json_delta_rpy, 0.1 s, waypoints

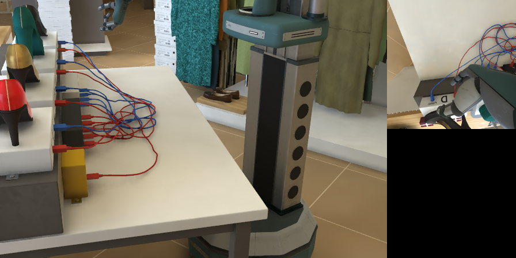R 466 -427 261, 46 -84 -30, 14 40 -90, 41, tips 16 8 125, 15 86 125, 7 43 74. Base. Camera 1215 1303 628, -52 -75 -41, -83 56 2

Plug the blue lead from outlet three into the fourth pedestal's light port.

{"arm": {"position": {"x": -1.5, "y": 2.4, "z": 3.9}, "thumb": {"thumb_x": 0.1, "thumb_y": 0.1, "thumb_z": 0.0}, "index": {"index_x": -0.1, "index_y": 0.1, "index_z": 0.0}, "middle": {"middle_x": 0.0, "middle_y": 0.0, "middle_z": 0.1}}, "base": {"forward": -0.2, "left": 0.0, "turn_left": 0.0}}
